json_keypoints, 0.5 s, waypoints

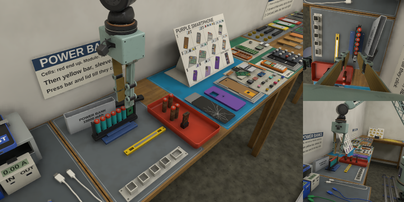R 756 418 136, 0 0 -100, 100 -1 0, 35. Camera 249 767 597, 58 -54 -61, -67 -74 3
{"arm": {"points": [755.2, 417.7, 255.8, 728.0, 418.5, 135.6, 783.4, 418.0, 135.9]}}

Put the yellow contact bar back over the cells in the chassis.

{"arm": {"points": [659.2, 413.1, 182.6, 631.7, 413.7, 62.6, 686.9, 413.3, 62.6]}}
